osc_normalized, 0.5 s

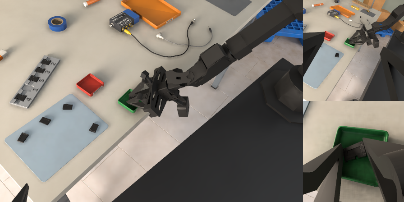R 368 -65 21, 57 42 -71, 58 -81 -1, 24. L 243 278 257, 44 -88 -18, -89 -46 6, 66. Camera 67 229 602, 36 -46 -81, -67 -73 12

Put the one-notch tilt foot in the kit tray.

[0.003, 0.004, -0.039, -0.013, 0.008, -0.001, 0.33, -0.001, 0.000, -0.002, 0.000, 0.000, 0.000, -1.00]
